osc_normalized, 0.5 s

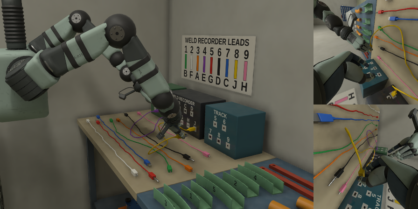R 564 -245 96, 65 0 -76, 0 100 0, 4, tips 12 26 104, 13 48 106, 5 37 56, -8 35 49. L 553 -118 164, 65 0 -76, 0 100 0, 13, tips 13 -21 105, 13 -58 105, 5 -37 62, -9 -34 55. Base. Camera 31 -1122 466, 43 87 -24, 90 -44 0

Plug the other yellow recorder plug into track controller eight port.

[0.008, 0.000, -0.005, 0.000, 0.000, 0.000, 1.00, 0.000, 0.000, 0.000, 0.000, 0.000, 0.000, 0.000, 0.000, 0.000, 0.000, 0.000, 0.000, 0.009, 0.000, -0.005, 0.000, 0.000, 0.000, 0.67, 0.000, 0.000, 0.000, 0.000, 0.000, 0.000, 0.000, 0.000, 0.000, 0.000, 0.000, 0.000, 0.272, 0.001, -0.003]
